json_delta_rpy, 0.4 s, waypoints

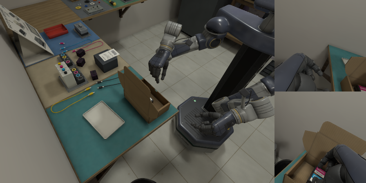R 548 -162 993, 15 30 -94, 97 16 21, 12, tips 15 28 124, 15 66 126, 6 44 75, -10 40 66, -22 39 60. L 570 87 968, 30 -78 -55, -93 -36 0, 20, tips 15 -21 125, 16 -68 126, 6 -44 74, -10 -40 66, -21 -39 60. Base. Camera 965 184 1562, -39 -49 -78, -79 61 1

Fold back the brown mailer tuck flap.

{"right": {"position": {"x": 36.2, "y": -34.3, "z": 56.6}, "rotation": {"roll": 8.4, "pitch": -1.6, "yaw": -6.1}, "thumb": {"thumb_x": 0.1, "thumb_y": -0.2, "thumb_z": 0.0}, "index": {"index_x": 0.4, "index_y": 0.3, "index_z": -0.8}, "middle": {"middle_x": -0.2, "middle_y": 0.4, "middle_z": -0.2}, "ring": {"ring_x": -0.1, "ring_y": -0.1, "ring_z": -0.2}, "little": {"little_x": 0.4, "little_y": 0.0, "little_z": -0.5}}, "left": {"position": {"x": 14.5, "y": -30.7, "z": 28.3}, "rotation": {"roll": -1.0, "pitch": -0.6, "yaw": -0.7}, "grip": 0.11, "thumb": {"thumb_x": 0.1, "thumb_y": -8.3, "thumb_z": -1.2}, "index": {"index_x": 0.0, "index_y": 6.7, "index_z": -1.4}, "middle": {"middle_x": 0.0, "middle_y": 0.0, "middle_z": 1.0}, "ring": {"ring_x": 0.0, "ring_y": -0.1, "ring_z": -0.1}, "little": {"little_x": 0.0, "little_y": 1.0, "little_z": 0.0}}, "base": {"forward": 0.0, "left": -0.1, "turn_left": 0.0}}
